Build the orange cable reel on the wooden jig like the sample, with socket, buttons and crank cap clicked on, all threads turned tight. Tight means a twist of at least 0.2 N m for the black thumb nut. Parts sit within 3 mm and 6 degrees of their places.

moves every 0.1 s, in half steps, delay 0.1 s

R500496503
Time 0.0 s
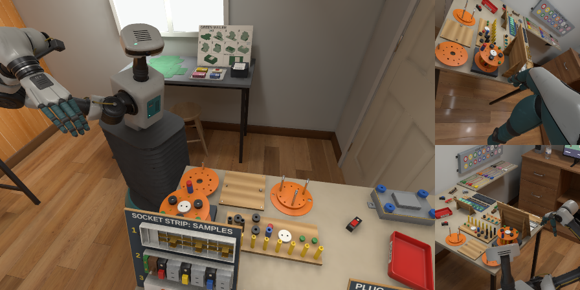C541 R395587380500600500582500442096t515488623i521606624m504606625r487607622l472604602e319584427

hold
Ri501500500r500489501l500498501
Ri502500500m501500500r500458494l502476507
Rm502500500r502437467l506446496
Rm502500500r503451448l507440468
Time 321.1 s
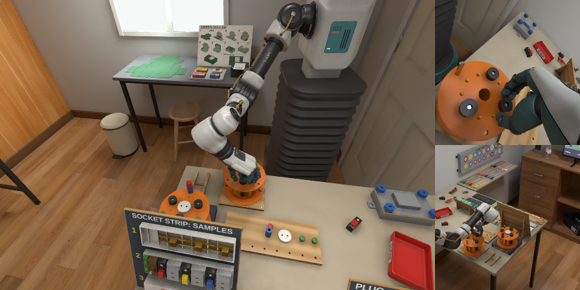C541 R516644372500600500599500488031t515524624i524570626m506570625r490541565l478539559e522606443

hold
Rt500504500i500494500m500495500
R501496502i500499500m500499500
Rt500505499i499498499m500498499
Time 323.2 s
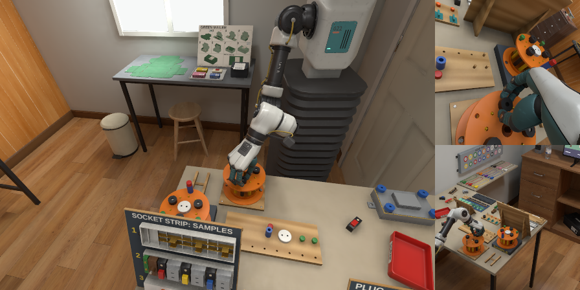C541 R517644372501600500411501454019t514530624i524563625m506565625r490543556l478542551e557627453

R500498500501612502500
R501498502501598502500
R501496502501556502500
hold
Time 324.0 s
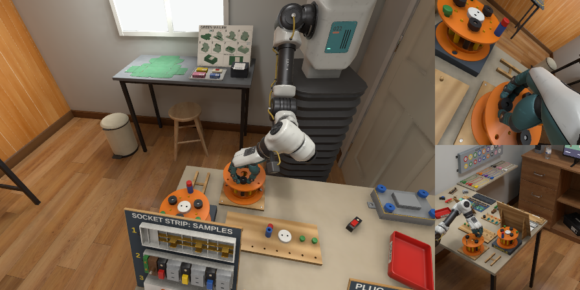C541 R516644371500600500404500529019t514530624i524563625m506565625r490543556l478542551e561620438

R501496502500478500500t500499500i500502500m500502500
R501496502500440500500t500497500i500503500m500504500
R502496503500406500500t499496500i500504500m500504500
R502496503498390501500m500502500
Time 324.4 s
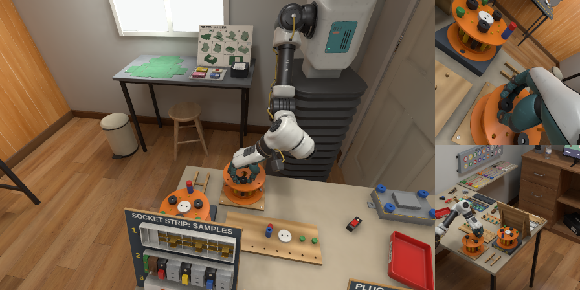C541 R517644371501600501400501501025t515527624i524565625m506568625r490543556l478542551e560625446

R502496503497388500500
R500496503499388498500t500499500i500502500r500500503l501498502
R501496502500388500500t501498500r500499504l500499503
R501494502497390500500i500502500r500498507l501498506
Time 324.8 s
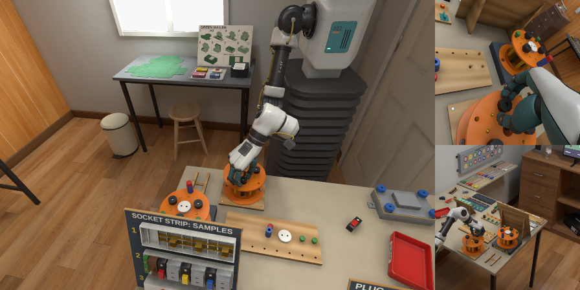C541 R516644372500600501432501427029t514525624i524569625m506570625r490542558l478541552e546629462

R503494500497394500500m500501500l500499503
R502494503499394498500r500501503
R502496503500394497500r500500502l500500502
R501496502500396497500r500500502
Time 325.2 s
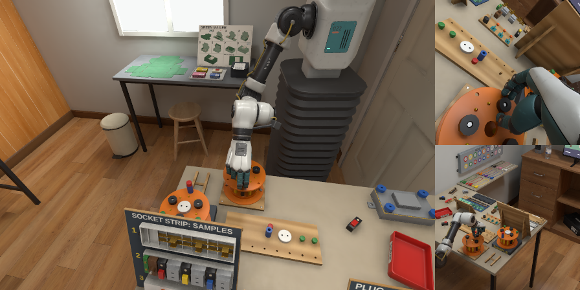C541 R516644372499600501504501400032t515524624i524570625m506571625r490541564l478540556e523620471

R500496500498398497500
R499494498498398497500r500499501l500500502
R499494498499398498500
R502494499502398499500l501500501
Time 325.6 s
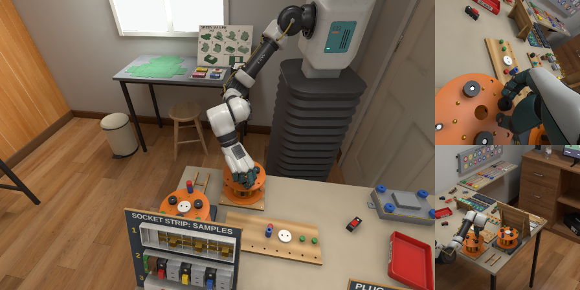C541 R516644372499600500571501430032t515523624i524570625m506571625r490540566l478539559e516611460

R503496500502392499500
R503494500499416498500
R503494500499460498500
R501496504501490502500
